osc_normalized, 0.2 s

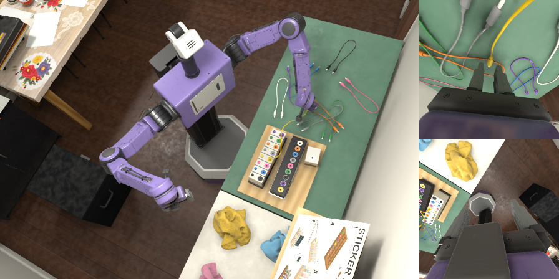R 441 -419 1209, 0 0 -100, -36 -93 0, 94. L 434 379 872, -5 35 -93, -99 -12 0, 25. Base. Camera 852 -337 2490, -37 13 -92, 66 73 -17

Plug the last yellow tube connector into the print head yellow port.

[0.000, 0.000, 0.000, 0.000, 0.000, 0.000, -1.00, -0.006, 0.001, -0.051, -0.013, -0.001, 0.001, 0.46, 0.000, 0.000, 0.000]
